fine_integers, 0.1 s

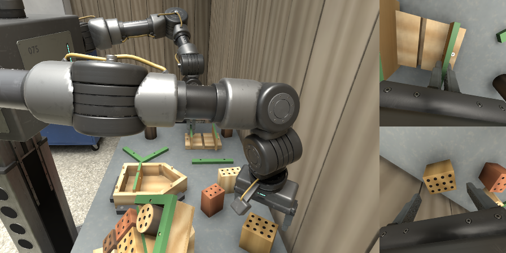R 714 -225 967, 11 20 -97, -90 45 -1, 95. L 498 251 892, 0 0 -100, -99 -16 0, 7. Base. Camera 590 -610 1392, -10 87 -48, 99 12 1
71416,-22535,96740,-15494,24993,1661,9500,49819,25081,89170,23871,-20404,22,710,0,0,0

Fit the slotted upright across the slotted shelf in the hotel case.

71424,-22541,96734,-15495,24994,1661,9500,49818,25183,90051,23870,-20405,35,11,16,0,-1
